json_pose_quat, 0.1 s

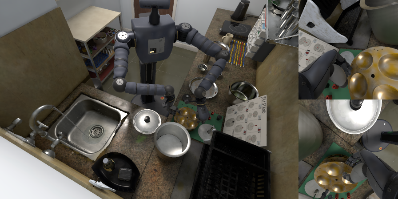R 535 53 87, 53 63 -57, -37 -44 -82, 24, tips 15 27 124, 21 66 125, 4 66 125, -12 67 122, -28 69 109. L 625 176 78, 0 0 -100, -100 -9 0, 0, tips 21 -44 80, 17 -49 125, 6 -44 75, -10 -40 66, -22 -39 60. Base. Camera 1012 -303 1028, -56 16 -81, 26 96 1
{"right": {"position": [0.535, 0.053, 0.087], "rotation": [0.435, -0.832, 0.304, -0.160], "gripper": 0.024, "thumb": [0.015, 0.027, 0.124], "index": [0.021, 0.066, 0.125], "middle": [0.004, 0.066, 0.125], "ring": [-0.012, 0.067, 0.122], "little": [-0.028, 0.069, 0.109]}, "left": {"position": [0.625, 0.176, 0.078], "rotation": [0.001, 0.740, -0.673, 0.001], "gripper": 0.000, "thumb": [0.021, -0.044, 0.080], "index": [0.017, -0.049, 0.125], "middle": [0.006, -0.044, 0.075], "ring": [-0.010, -0.040, 0.066], "little": [-0.022, -0.039, 0.060]}, "base": [0.000, 0.000, 0.000]}

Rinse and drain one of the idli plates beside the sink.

{"right": {"thumb": [0.015, 0.027, 0.125], "index": [0.021, 0.067, 0.125], "middle": [0.004, 0.066, 0.126], "ring": [-0.012, 0.068, 0.122]}, "left": {"position": [0.625, 0.176, 0.077], "rotation": [0.001, 0.740, -0.673, 0.000], "index": [0.017, -0.048, 0.125], "middle": [0.006, -0.044, 0.074]}}
